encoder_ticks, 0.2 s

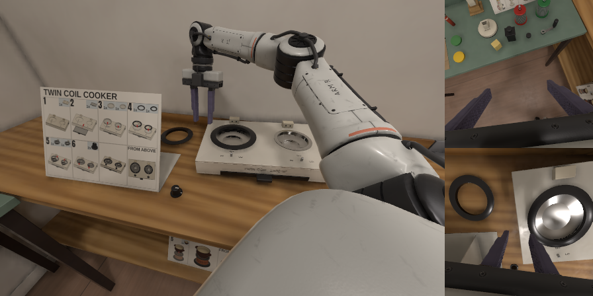R joints 116 44 -117 49 -63 99 71, 548 -424 145, -5 13 -99, -93 -36 0, 46. L joints -6 118 41 101 109 -100 46, 407 424 315, 34 17 -93, 35 -94 -4, 128. Torso joints 325. Base. Head -48 37. Camera 128 -64 427, 53 -59 -61, -74 -67 0
3370,2554,713,2608,1331,3170,2855,46,1983,3394,2512,3201,3286,905,2570,128,325,0,0,2048,1502,2473

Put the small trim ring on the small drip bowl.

3306,2502,737,2476,1395,3158,2979,46,1984,3394,2512,3201,3287,904,2570,128,324,0,0,2048,1502,2473
